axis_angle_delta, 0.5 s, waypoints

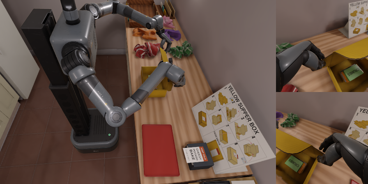R 593 -126 1020, -26 47 -84, 96 13 -23, 22, tips 17 29 123, 25 66 124, 6 68 124, -14 68 121. L 595 168 1012, -22 -48 -85, -98 10 20, 0, tips 16 -38 123, 24 -52 124, 6 -53 123, -13 -52 121. Base. Camera 278 -780 1743, 10 62 -78, 99 -9 6

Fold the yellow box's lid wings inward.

right position: -0.1 0.3 -0.9; rotation: -0.20 0.76 -0.61 0.5; gripper: 2.3; thumb: 0.0 -0.2 0.1; index: 0.0 0.1 0.0; middle: 0.0 -0.1 0.0; ring: 0.0 0.0 0.0
left position: 0.0 0.0 0.0; rotation: 0.61 0.79 -0.03 0.1; thumb: 0.4 -2.7 -1.3; index: -0.1 1.5 -0.7; middle: 0.0 0.7 -0.4; ring: 0.0 0.5 -0.2
base: 0.0 0.0 0.0
